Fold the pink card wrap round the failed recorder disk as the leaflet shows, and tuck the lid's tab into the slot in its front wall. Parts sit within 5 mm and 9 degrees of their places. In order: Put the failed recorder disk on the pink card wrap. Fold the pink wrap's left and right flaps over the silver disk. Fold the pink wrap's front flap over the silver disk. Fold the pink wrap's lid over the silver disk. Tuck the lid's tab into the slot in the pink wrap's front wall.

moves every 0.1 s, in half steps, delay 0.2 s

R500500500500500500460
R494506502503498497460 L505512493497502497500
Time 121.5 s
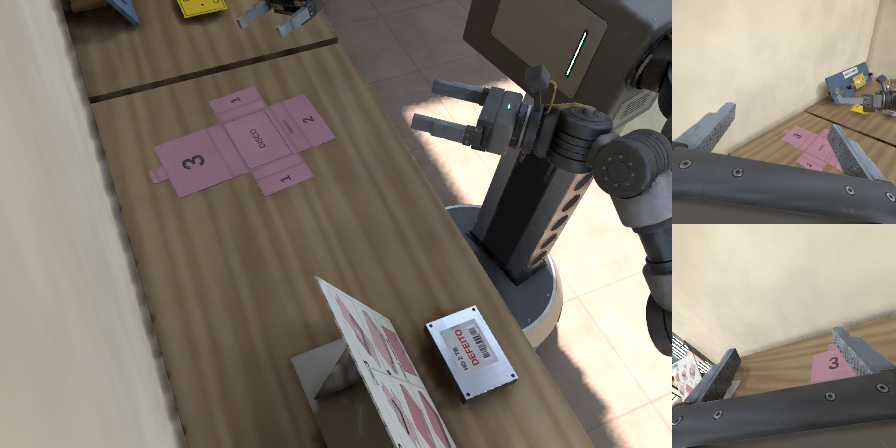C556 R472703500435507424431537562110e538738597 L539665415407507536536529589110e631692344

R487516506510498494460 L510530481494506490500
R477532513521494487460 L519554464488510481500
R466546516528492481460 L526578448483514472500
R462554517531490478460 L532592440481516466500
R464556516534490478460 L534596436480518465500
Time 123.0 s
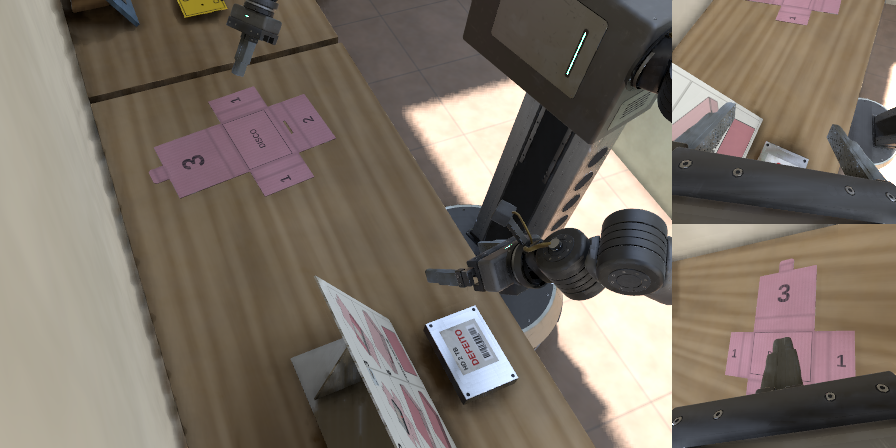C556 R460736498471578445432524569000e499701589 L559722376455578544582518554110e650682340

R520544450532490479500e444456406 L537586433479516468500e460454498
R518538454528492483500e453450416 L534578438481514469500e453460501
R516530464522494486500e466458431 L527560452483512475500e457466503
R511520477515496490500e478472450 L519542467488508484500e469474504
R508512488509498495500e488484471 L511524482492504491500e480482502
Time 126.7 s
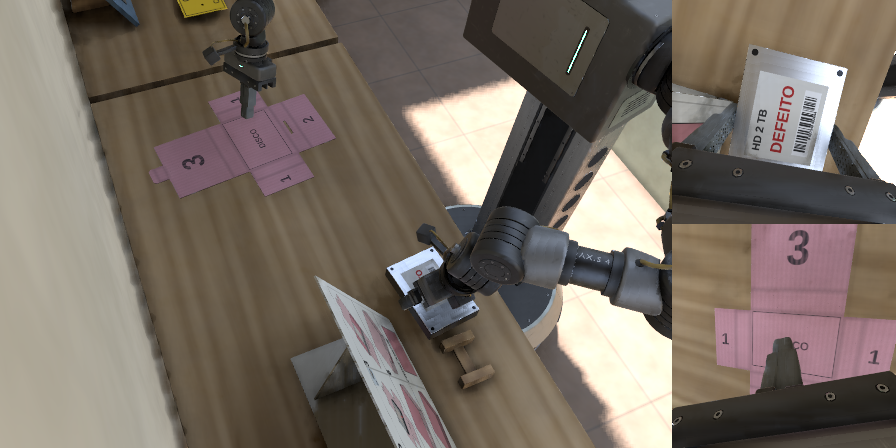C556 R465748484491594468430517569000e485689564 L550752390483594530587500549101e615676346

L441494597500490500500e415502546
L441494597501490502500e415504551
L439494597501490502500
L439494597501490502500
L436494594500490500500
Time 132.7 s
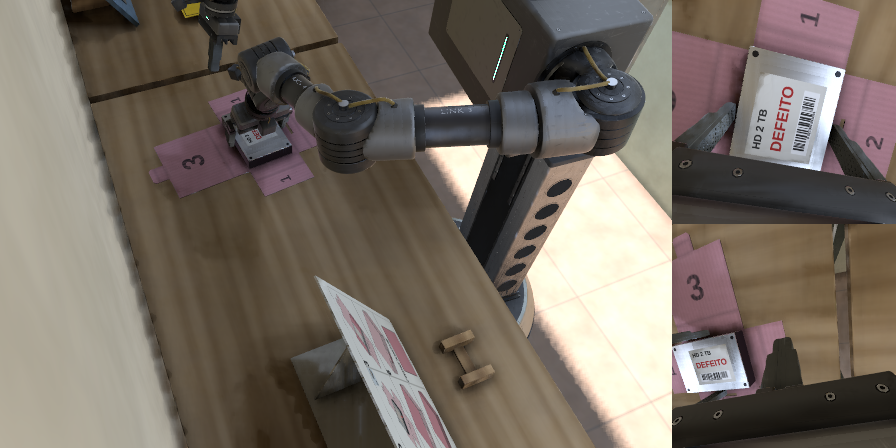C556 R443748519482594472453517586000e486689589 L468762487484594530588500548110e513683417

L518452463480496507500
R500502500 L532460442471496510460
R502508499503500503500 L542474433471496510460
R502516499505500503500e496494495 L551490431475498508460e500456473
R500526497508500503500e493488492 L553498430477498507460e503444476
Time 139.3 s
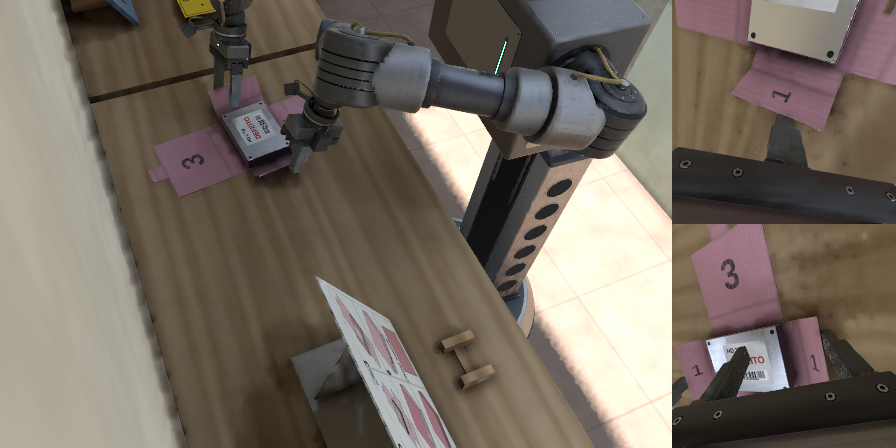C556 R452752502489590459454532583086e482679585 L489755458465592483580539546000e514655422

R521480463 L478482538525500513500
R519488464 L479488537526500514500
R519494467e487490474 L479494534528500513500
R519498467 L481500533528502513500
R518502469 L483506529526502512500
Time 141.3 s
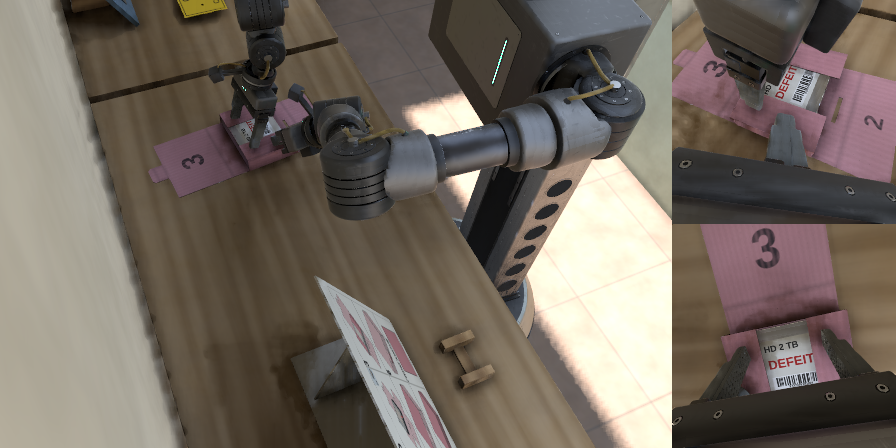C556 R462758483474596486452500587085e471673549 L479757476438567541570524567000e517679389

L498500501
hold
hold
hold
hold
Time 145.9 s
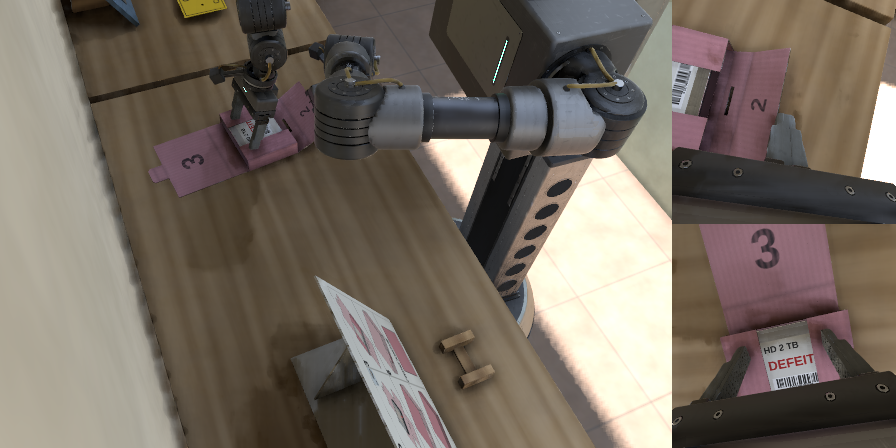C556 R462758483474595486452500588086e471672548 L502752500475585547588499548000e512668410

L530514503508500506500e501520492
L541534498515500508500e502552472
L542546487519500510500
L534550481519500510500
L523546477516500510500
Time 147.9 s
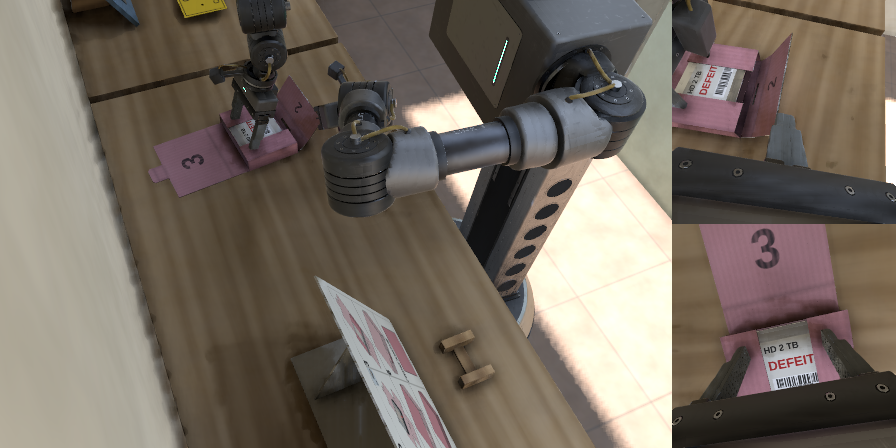C556 R462758483474595486452500588086e471672548 L501748487456570557587516547000e516674389

L449494473492500515500
L451502474493500514500
L458512476492500512500e504506489
L462520478492500512500e502512490
L467528481491500514500e500520494
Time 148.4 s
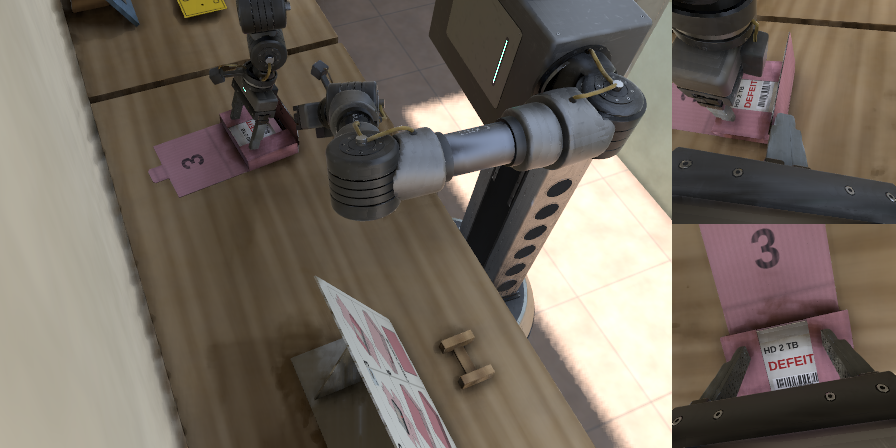C556 R462758483474596486452500588086e471672548 L489746481448568552584529546000e518673385

L470534484492498512500
L478536487494498511500
L485534492495500510500
L493532495
L497530500
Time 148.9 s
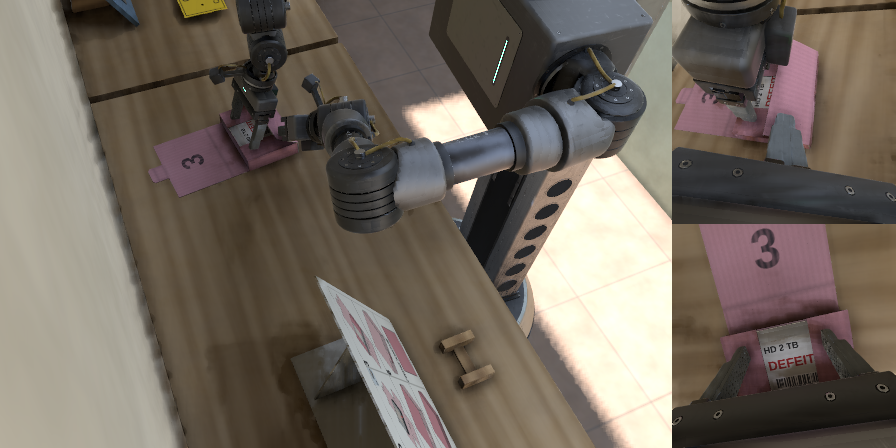C556 R462758483474596486452500588086e471672548 L482753477441565548580540545000e519680384

L500522500
hold
L501510502499500498500
hold
hold
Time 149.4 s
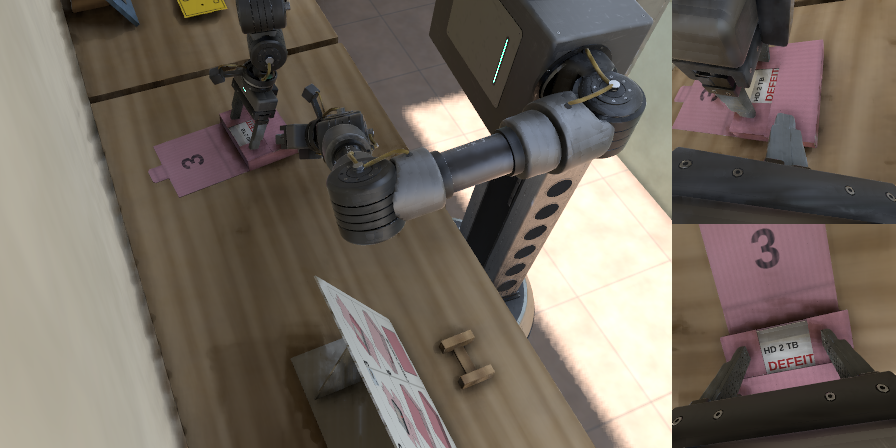C556 R462758483474596486452500588086e471672548 L481756477439563548579543544000e519683383

R486496493500500500470
R467484484
R433482463498500504500
R410490449497500505500
R397496441495500507500
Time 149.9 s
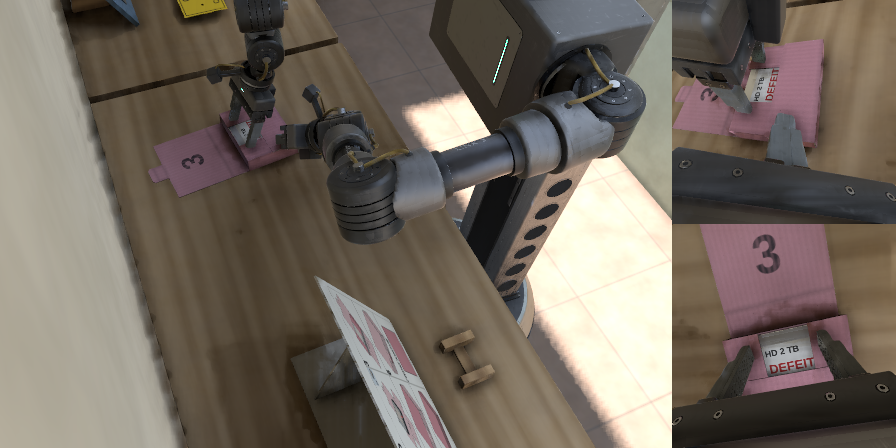C556 R458757481474595486452500588062e470671546 L481756477439563547579543544000e519683384

R392498441494500508500
R392498441495500510500
R395500441495500510500
R408512447
R426526459497500505500
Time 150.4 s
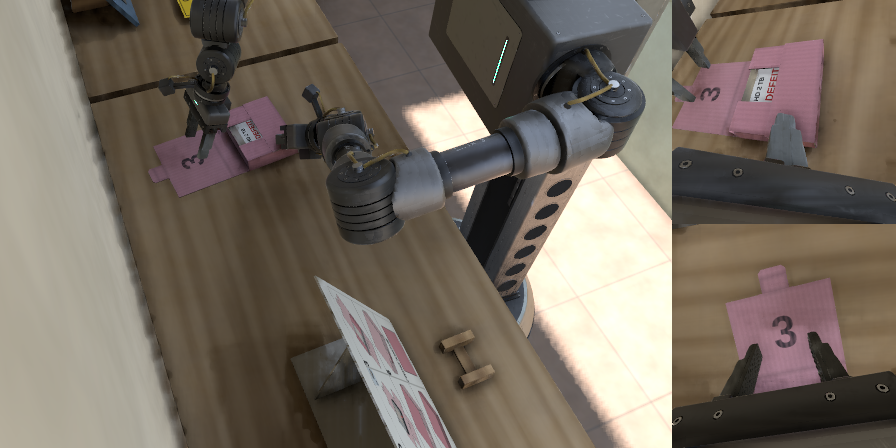C556 R433756467468593483452500588056e471673533 L481756477439563548579543544000e519683384

R451534474
R471534485
R488522495
R496510498
hold
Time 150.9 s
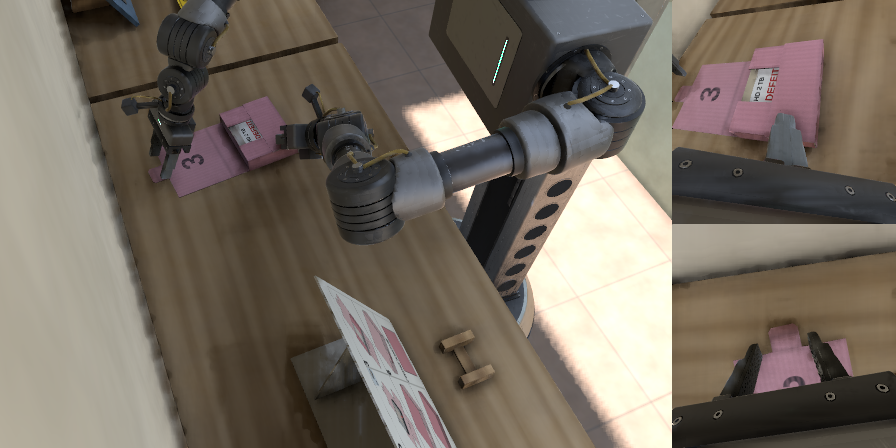C556 R420762459466592482452500588056e472678522 L481756477439563548579543544000e519683384

L501508502
hold
R499506498
R497514500
R497520500
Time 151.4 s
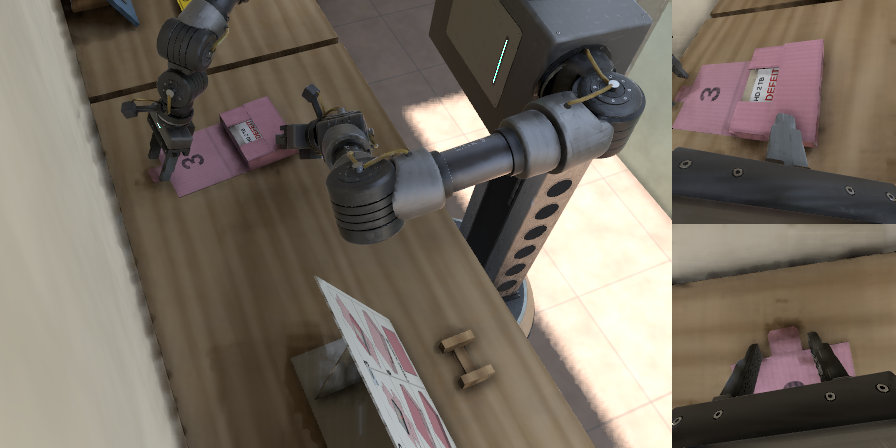C556 R420762459465592481452500588056e472679522 L481756477439563548579543544000e519683384

R498518501
R498512501
R498506501
R498504501499500498475
hold
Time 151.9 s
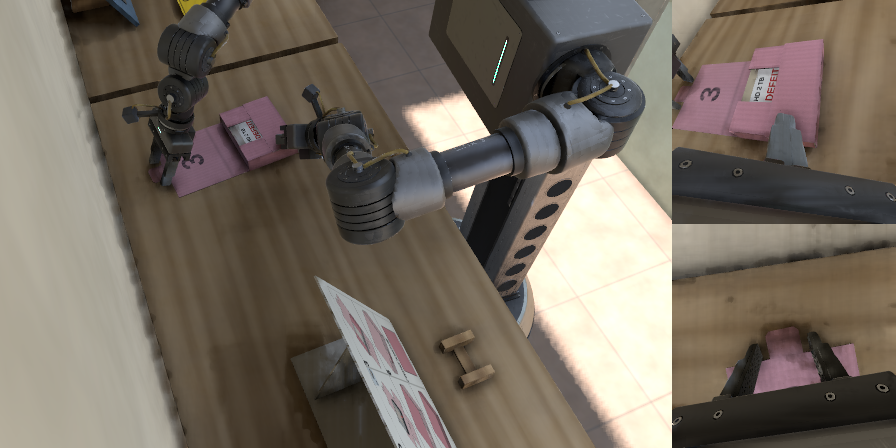C556 R420766459466592481452500588056e473681522 L481756477439563548579543544000e519683384

R498504501500500500500
hold
hold
hold
R500500497498500501500
R500494497498500504500
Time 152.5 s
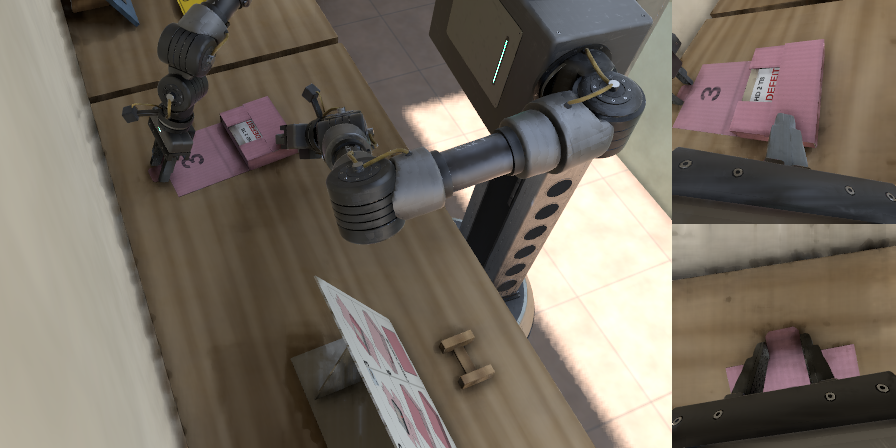C556 R420766460466592481452500588039e472681522 L481756477439563548579543544000e519683384

R500482497495500510500
R502466499490500516500e492478545
R505450503486500526500
R511436506481500533500
R519428513479500537500
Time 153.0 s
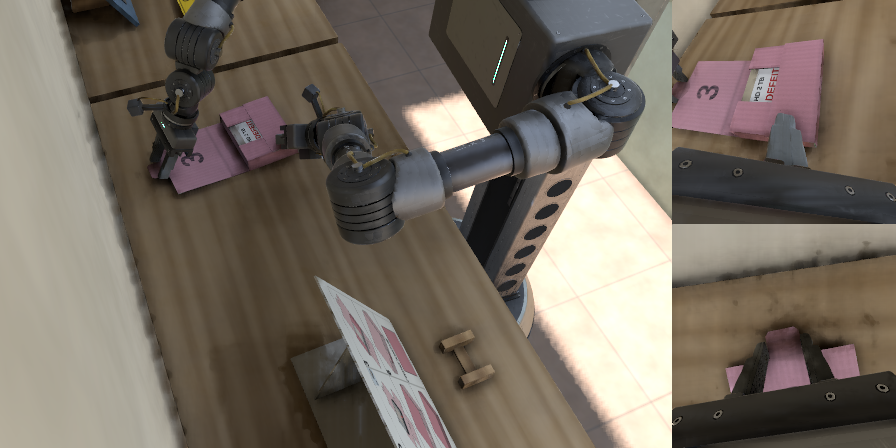C556 R420760460455586476452500588039e471678531 L481756477439563548579543544000e519683384

R529422517478500535500
R535422522480498531500
R542428524484498525500
R544440525489498518500
R541452522492498512500
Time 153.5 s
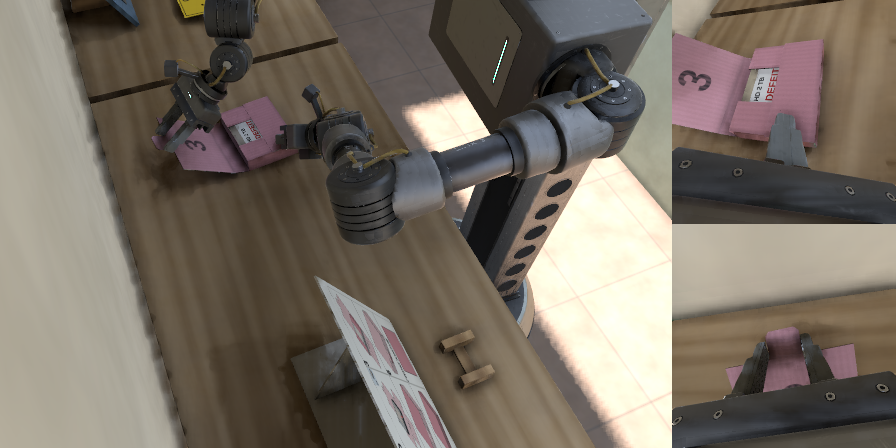C556 R427741463433564463452500588039e471673549 L481756477439563548579543544000e519683384

R533466519e501476523
R523480514
R507496505500500500500
R488514495500500500500
R470534484502500499500
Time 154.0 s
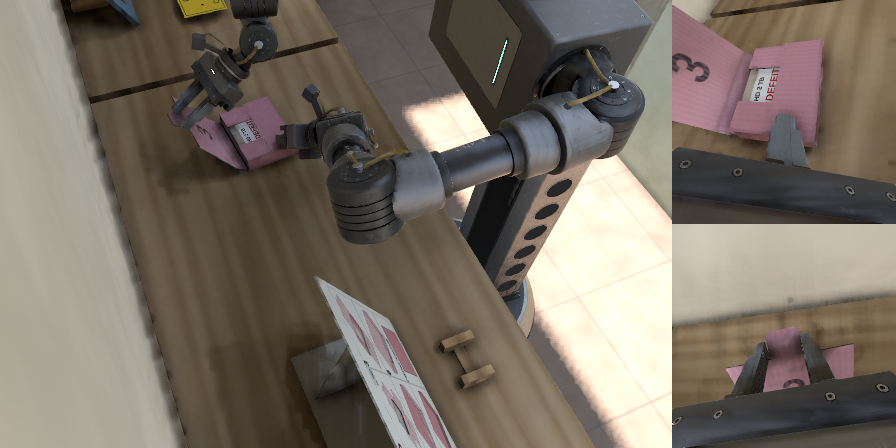C556 R434733467429558461452500588039e471669555 L481756477439563548579543544000e519683384

R456554477502500496500
R455564476503500495500
R464560481505500490500
R477544489505500490514
R490524495503500495512
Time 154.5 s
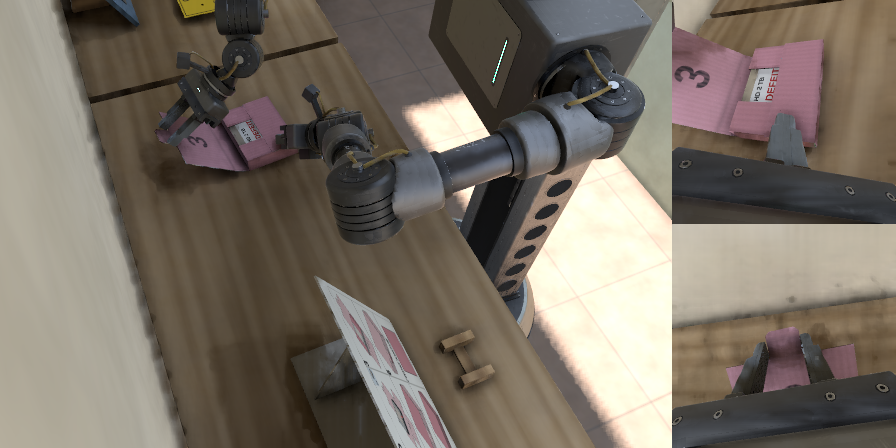C556 R425744463431561461451500587039e471676550 L481756477439563548579543544000e519683384

hold
hold
hold
hold
hold
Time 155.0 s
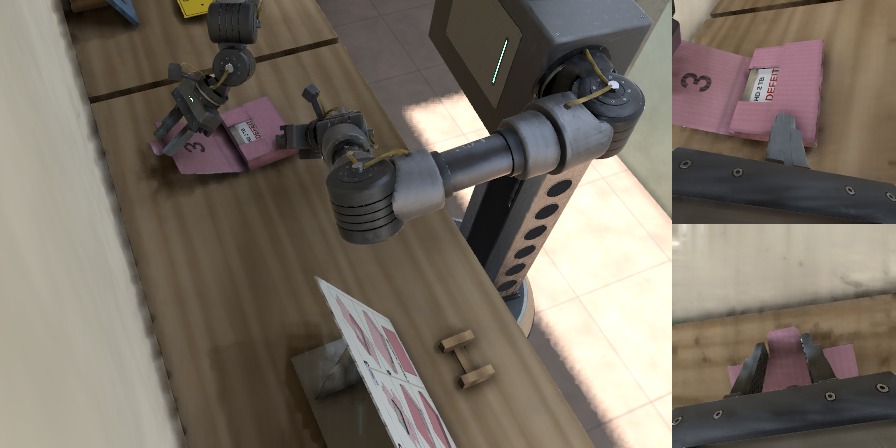C556 R424747462432563462451500587051e471677549 L481756477439563548579543544000e519683384

hold
R495502504501494502460
R492502509501484502460
R486502520503468503463
R483502529505454506500
R479502537507444508500e512486572
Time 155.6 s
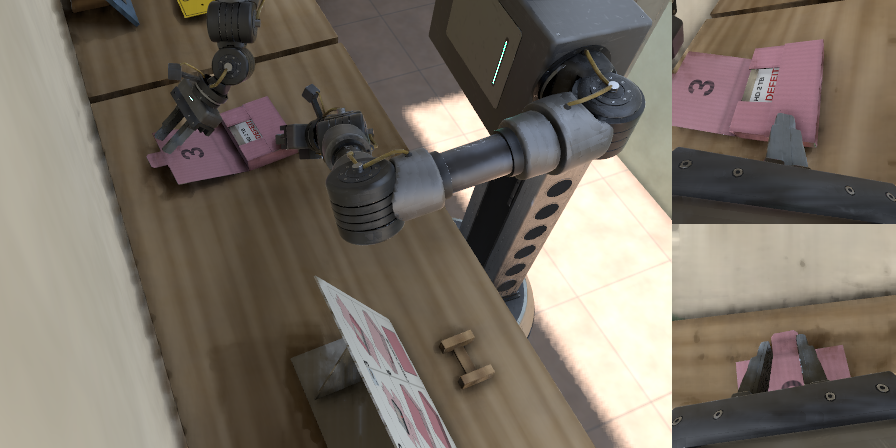C556 R423747463434563458446499584015e471677554 L481756477439563548579543544000e519683384

R479500540507438508500
R480500541507436508500
R483502541507438508500
R482504540504438507500
R483506539504438507500
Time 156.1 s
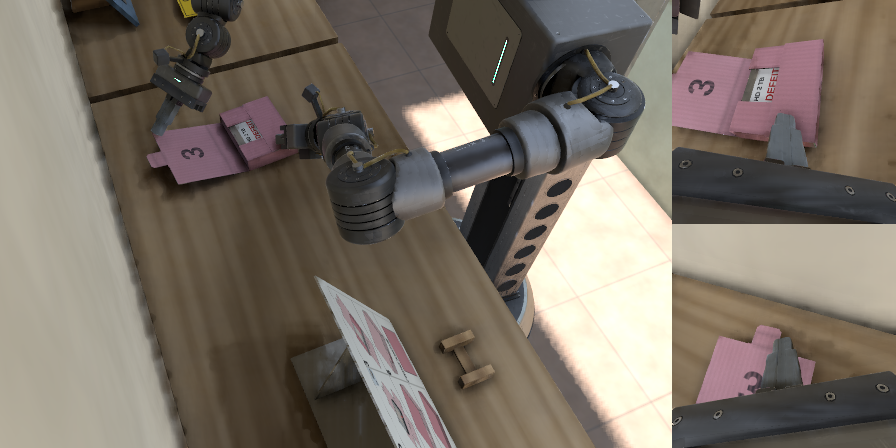C556 R419747472457563435413491549000e474674568 L481756477439563548579543544000e519683384

R486512536507440508500
R489516533507440508500
R494526527507440508500
R499536520508440506500
R503544513507442505500
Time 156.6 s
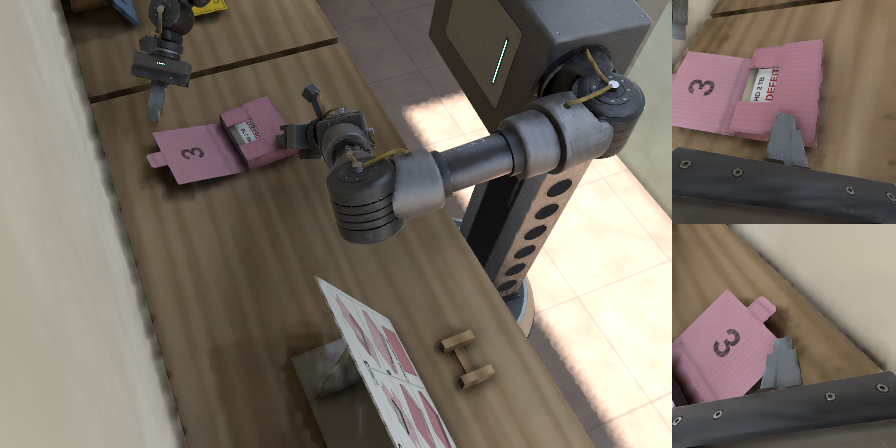C556 R416750481489565424401483500000e473676563 L481756477439563548579543544000e519683384

R504546507507448505500
R505540503504458505500
R504530502504470505500
R504518502503482503500
hold
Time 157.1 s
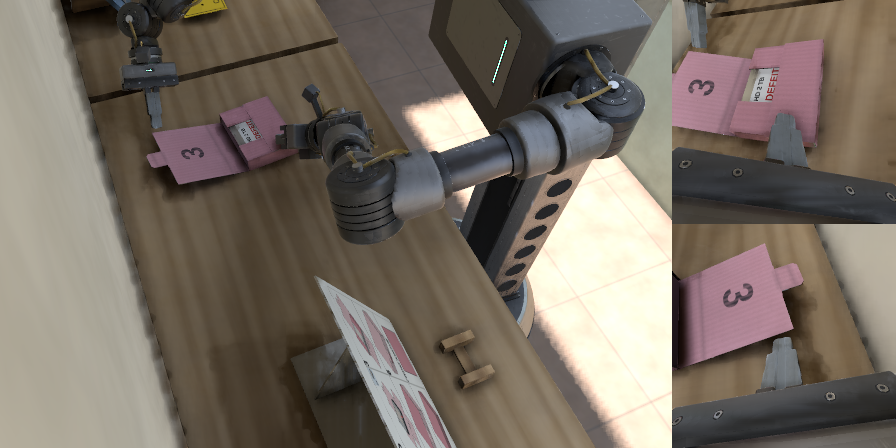C556 R417759484518568429412479458000e471686544 L481756477439563548579543544000e519683384

R500502500500498500500
hold
hold
hold
hold
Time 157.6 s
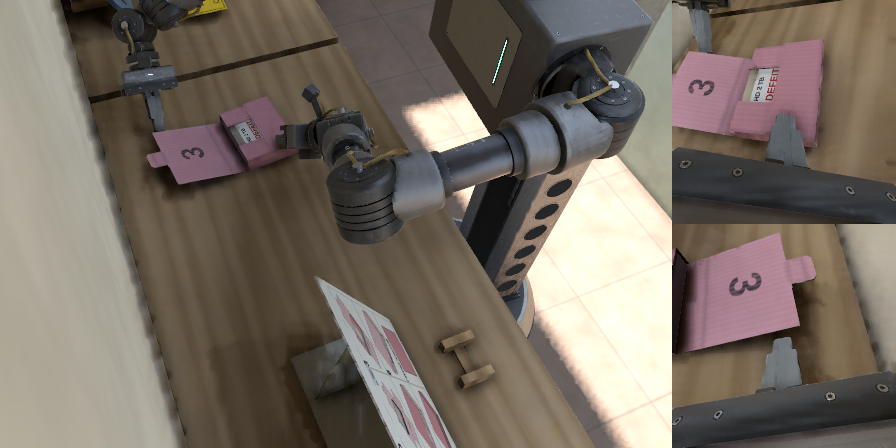C556 R417761484521569431414479453000e472688542 L481756477439563548579543544000e519683384

R503510492
R510518484
R516518478
R515506481
R511486488500500497500
R506466495502500496500
R510454502505500493500
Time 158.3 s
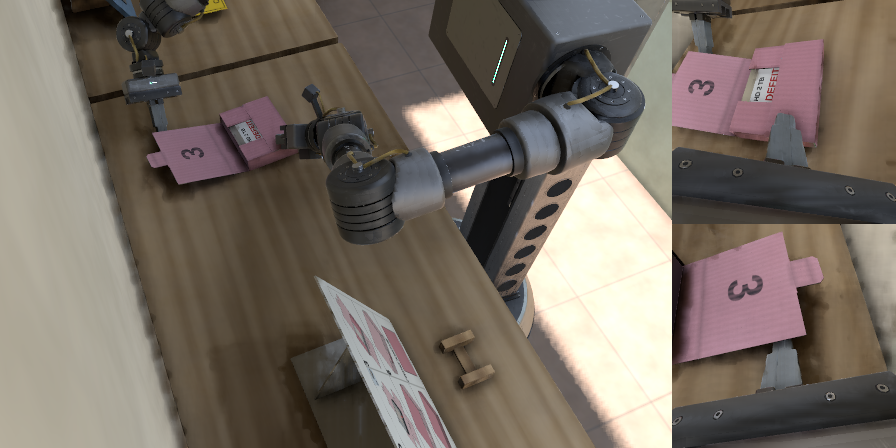C556 R420763480521569431414479453000e471687542 L481756477439563548579543544000e519683384

R521448508506500489500
R531446518507500486500
R541444522508500485500
R551446527510500484500
R558450532511500482500e508446546
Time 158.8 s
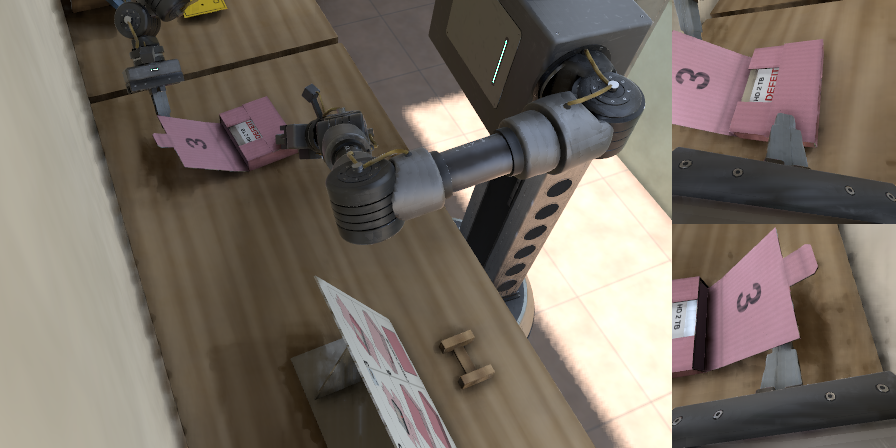C556 R425752482526570434413488452000e471673549 L481756477439563548579543544000e519683384

R563452535511500482500
R566452532512498484500
R568456528514498485500
R567466518512498487522e512462535
R561482502511498488500e507480520
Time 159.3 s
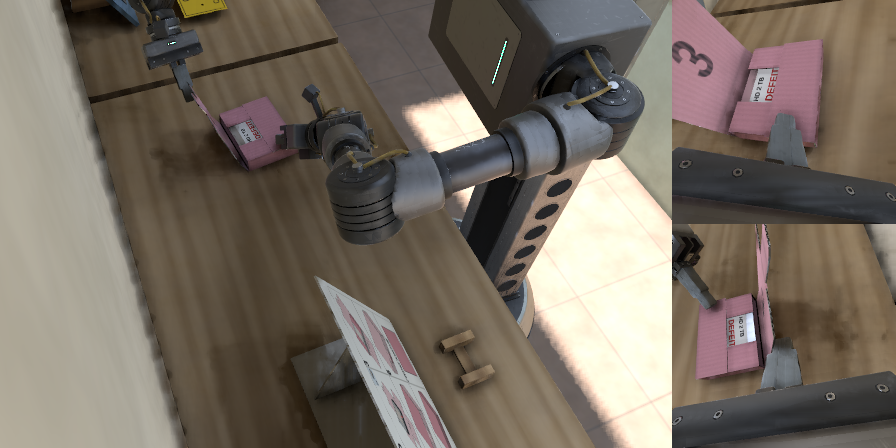C556 R439739489536572440412504452000e473659561 L481756477439563548579543544000e519683384

R555498486511498491540e501494504
R551518473510498494530e498502491
R546528470507500496537
R536538474506500498500
R526538478506500500531
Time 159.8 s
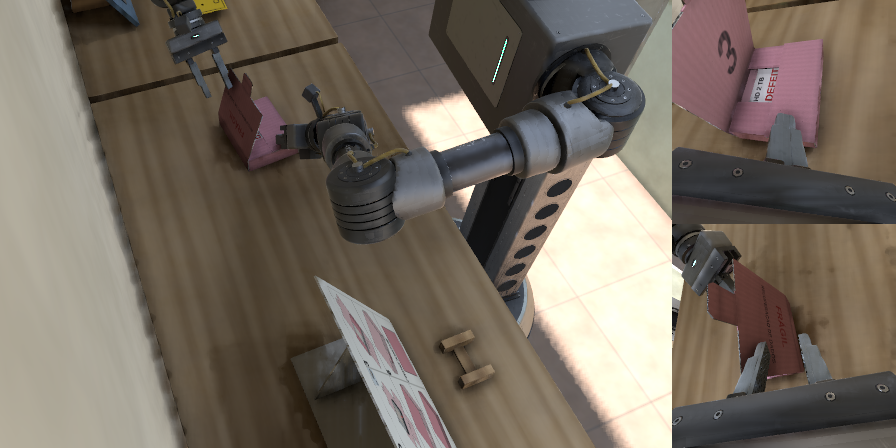C556 R453738488541574447413514452050e474657563 L481756477439563548579543544000e519683384

R513538481
R504532483
R498520491
R500512497
hold
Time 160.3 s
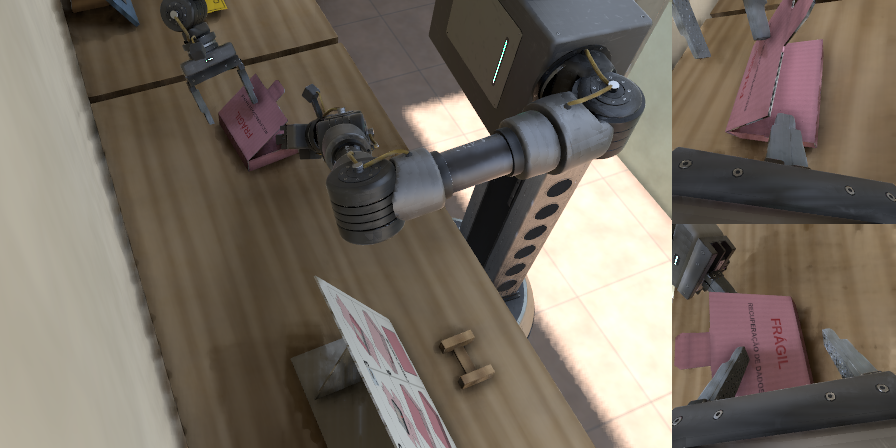C556 R458746483542576450413516453089e473661559 L481756477439563548579543544000e519683384

hold
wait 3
R497502500
hold
hold
hold
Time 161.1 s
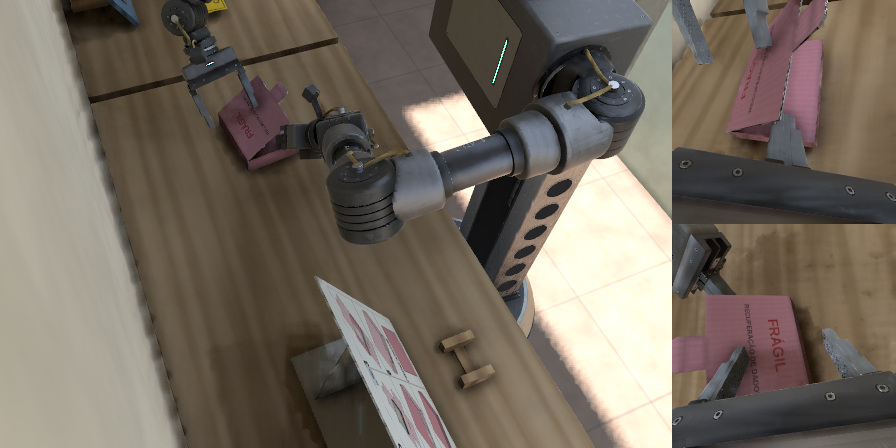C556 R458747483541576449413516453089e473662559 L481756477439563548579543544000e519683384

R500502500 L500502500504500489500
R503504500498498501500 L499496498508500479500
R506506500 L500496494510500472500
R507508502 L504498489509498468500
R507510502 L505502485505498463500
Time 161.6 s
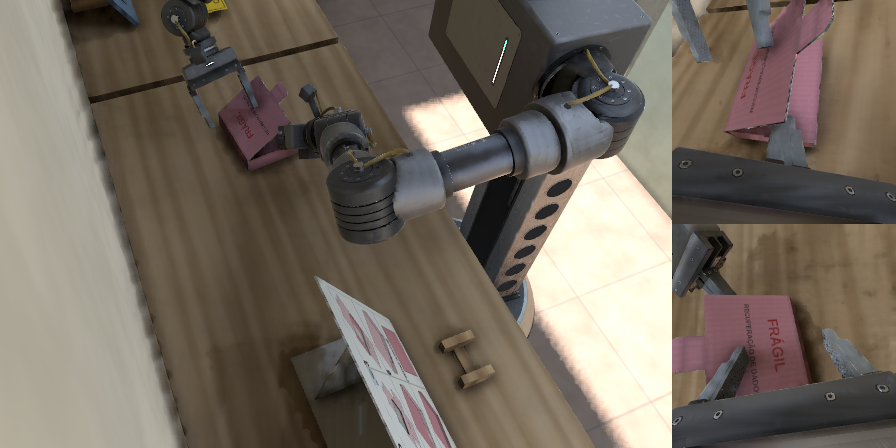C556 R458747483542575449414516452089e473662560 L481756476445567550582534545000e519681382

R508514503 L507504483501496462500
R510522505 L507506483496496469500
R511530506 L508510485493498477500e492472512
R511534506 L510512484492500485500
R511534506 L510512484491500492500
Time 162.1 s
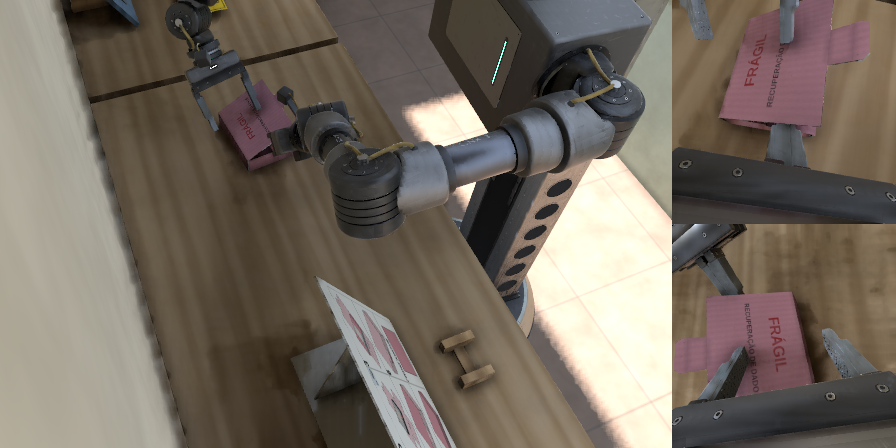C556 R460751484542575449414515452089e473664561 L483757473464579550587509548000e519675382

R514528507 L519508491
R515520508 L528502502
R515508508498500504500 L537498512
R515502508497500505500 L545496521
R510500505497500508500 L557496540504498499500
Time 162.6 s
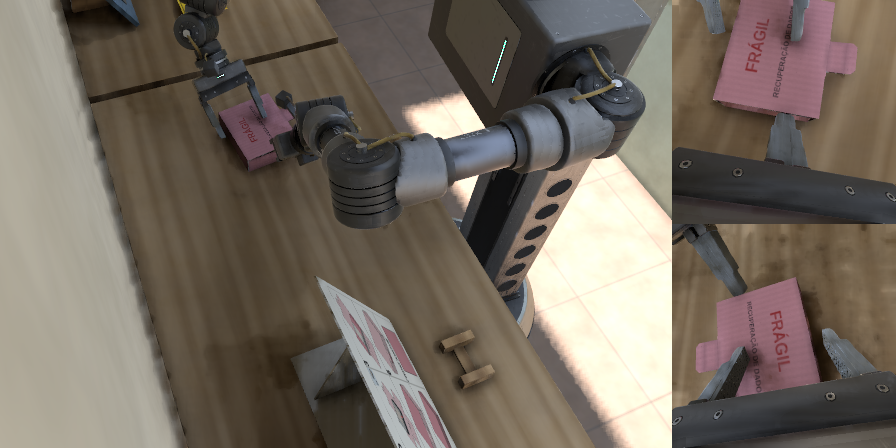C556 R463757485542575449414515452088e473668563 L487759471468583546588507548000e518673383

R505500503497500508500 L564500561507494499500
R501504502 L550506581514492498500
R501506502 L527510594518490500500e485544559
L493510589516492500500
L477506576510496499500
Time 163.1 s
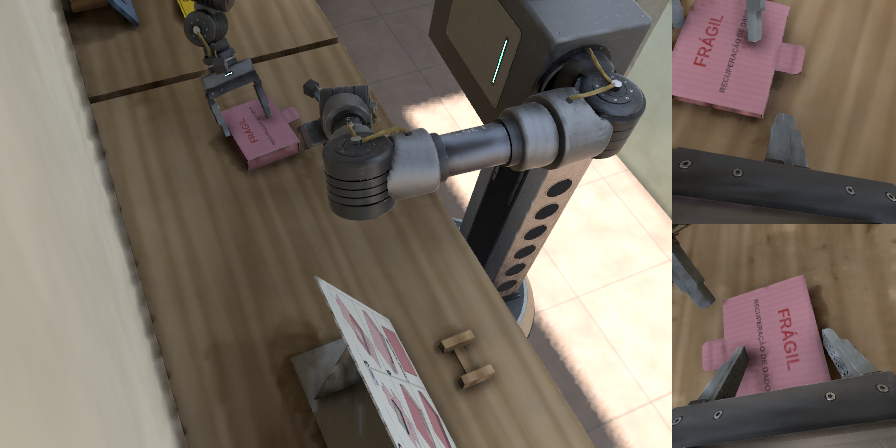C556 R465757486538576447413510452088e474667566 L500759484467580550586503552000e516679393

L470502553
L478498535
L488498516
hold
hold
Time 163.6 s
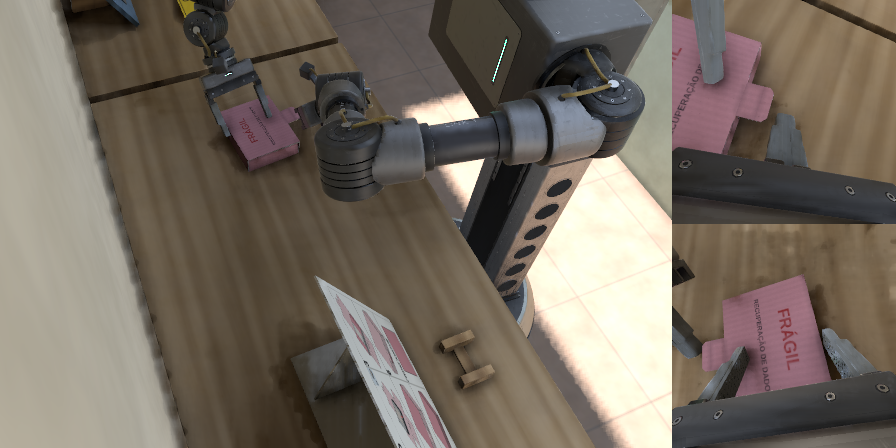C556 R465757486538576447413510452088e474667566 L495760499465577554584500554000e514682403

L500500500
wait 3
L500502500
hold
hold
L500500500
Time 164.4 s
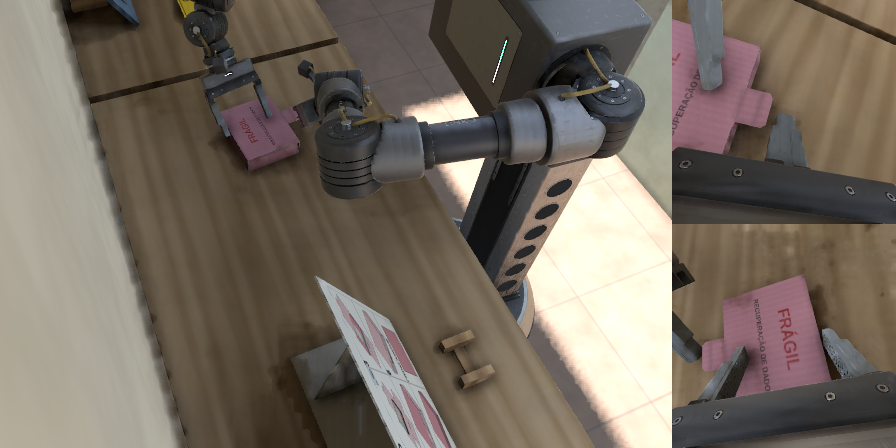C556 R465757486538576447413510452088e474667566 L495760499465576554584500554000e514682403

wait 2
L493500498501488502500
L487502498501480502500
L487502498501482502500
L489502496
L492504497500496500500
Re501510504 L495506497500494500500
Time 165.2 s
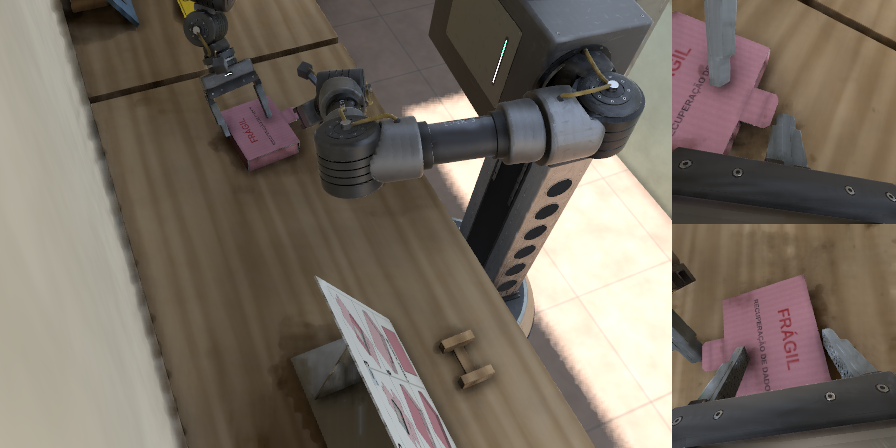C556 R465757486538576447413510452088e474667566 L493760499459576551578500562000e514684404

R501506502 L496506498501488502500
L494508500503480503500
Re500510506 L493508498505476506500
R503506503 L490508498508476509500
L486508496509476511500
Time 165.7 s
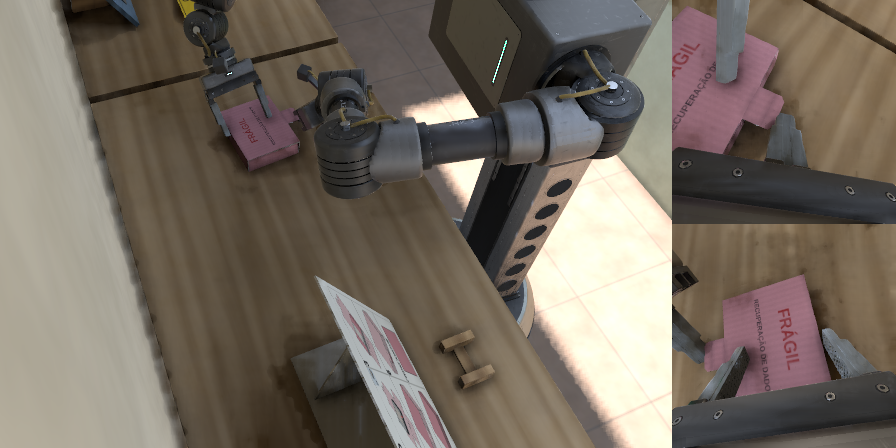C556 R465757486538576447413510452088e474669567 L492761499454575548572500569000e514687406

R504508502 L485506495508478512500
L482502495506482510500
L481498493506486510500
L479496492509488513500
L476494491509490516500
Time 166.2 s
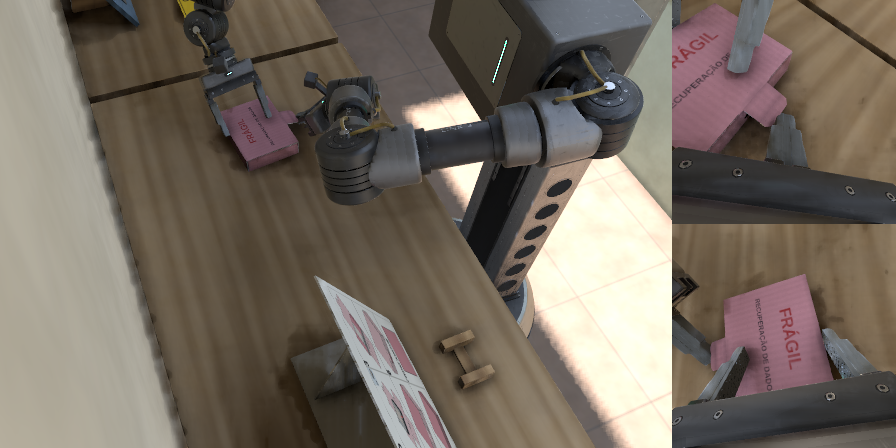C556 R464757486537576447413509452089e474669567 L491763498441568544560500580000e515693407

L479490492510490518500
R504508502 L487488498510492518500
L492488499509492516500
L492488497509492513500
L490490495506492510500
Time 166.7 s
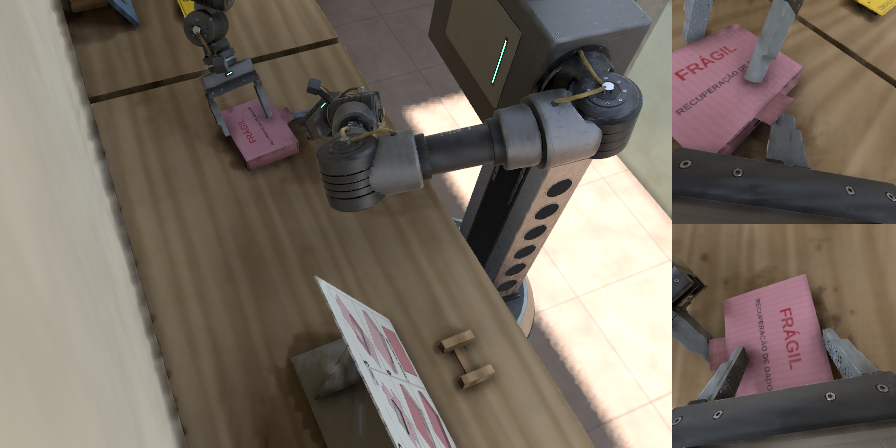C556 R465757486538576447413510452089e474669567 L487762497430556544554500584000e515693406

L490492495
L493494495
L496496498
L514498507
L531496518497502500500
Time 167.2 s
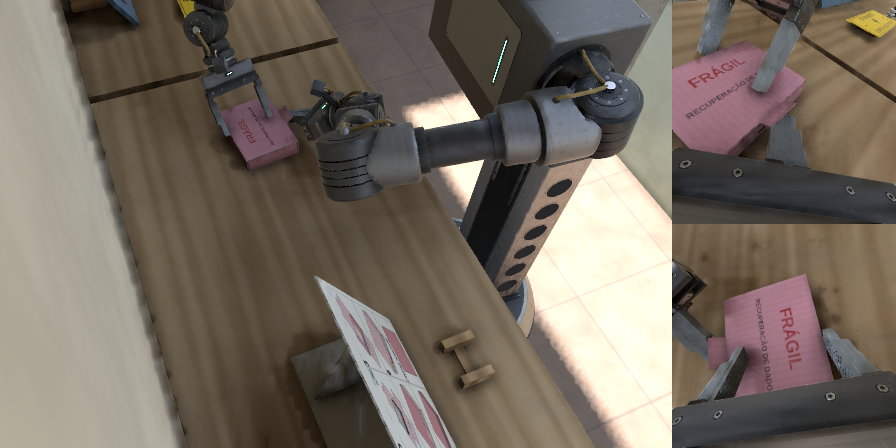C556 R465757486538576447413510452089e474669567 L485760497425550543550500586000e515692407

L538490522485506498500
L530486519473512497500
L514484507466516495500
L504484499466516495500
L500484494465516494500
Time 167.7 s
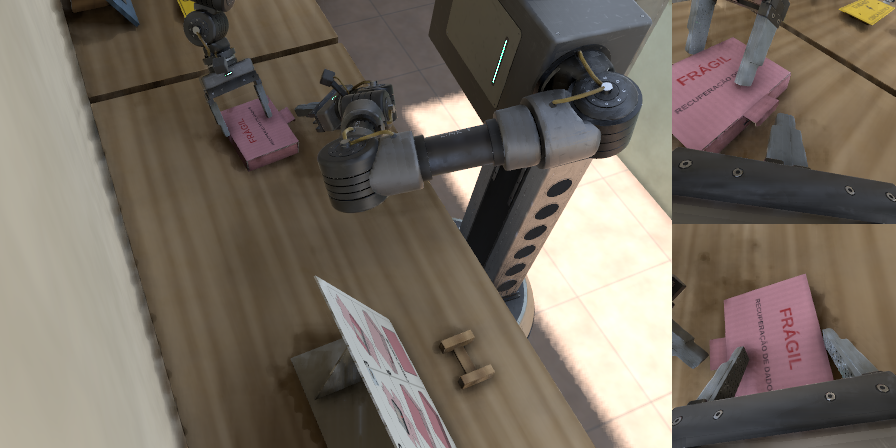C556 R465757486538576447413510452090e474669567 L492757500428556541555510583000e518704407

L499484496465516494500e499506562
L495486494466514495500e480458563
L489490491470510497500e471428549
L481496487479506497500e473430521
L477500486e483446499
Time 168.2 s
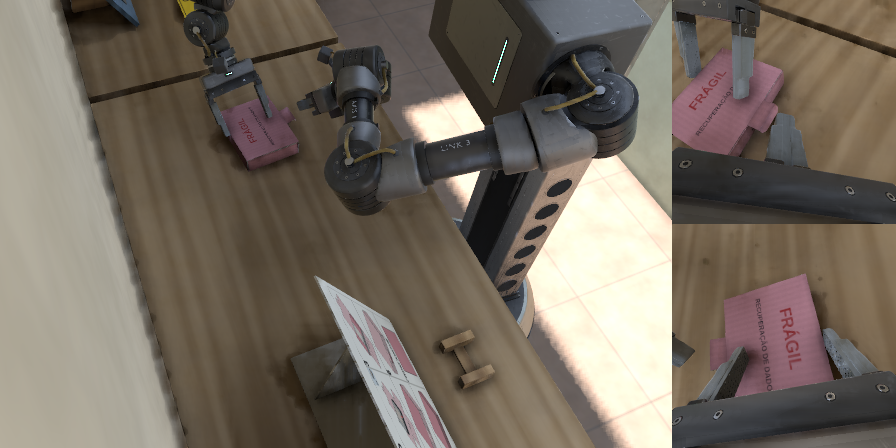C556 R465757486538576447413510452090e474669567 L492753499436569533566528569000e517704417

L482502489e489470488
hold
hold
hold
R500502500502500499500 L501510502
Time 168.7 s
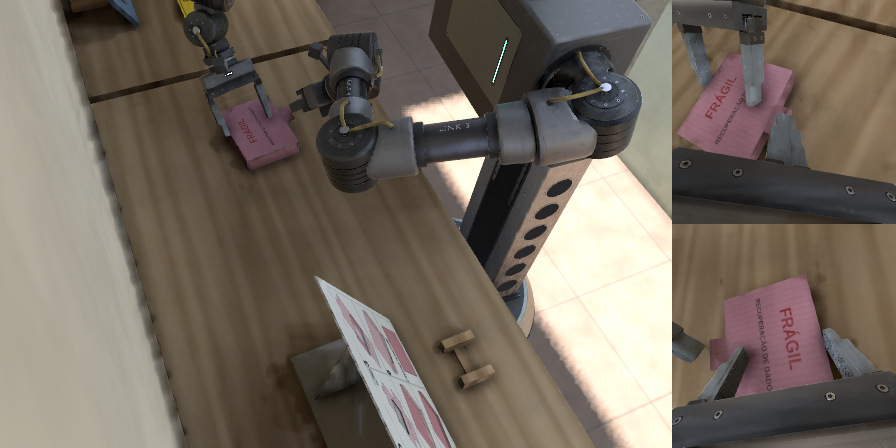C556 R465757486538576447413510452090e474669567 L488753497437572529568532566000e515697417

R500498500503500495500 L504520502
R500498500503500495500 L503526500
L500524500
L496520498
L495516497
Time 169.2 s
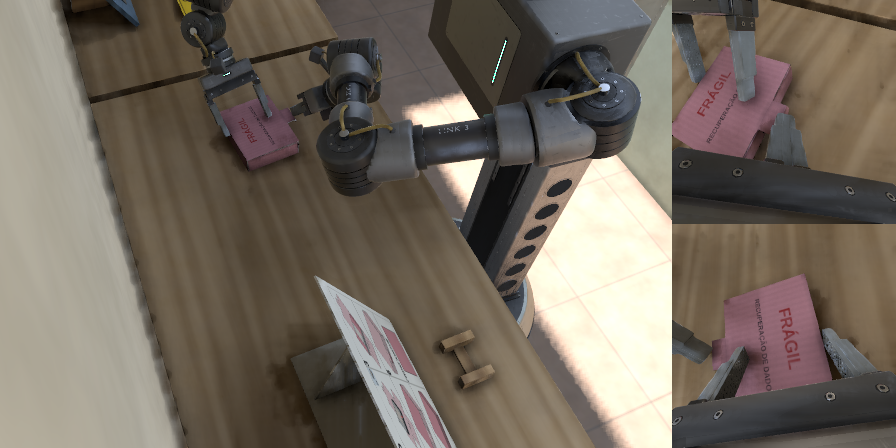C556 R465757486540576449413513452089e474669566 L488757497437572529568532566000e516699416

L493512495
L492508494
L491502492
L491500492
hold
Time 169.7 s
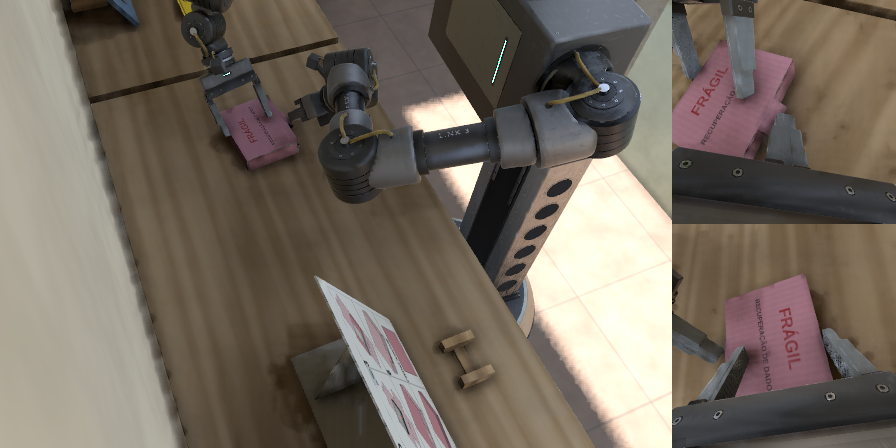C556 R465757486540576448413513452089e474669566 L487760496437572530568532566000e517701414

L495500497
R503502500497500505500 L496502498
R503506500494500511500 L499506498
R504506502
L500502500
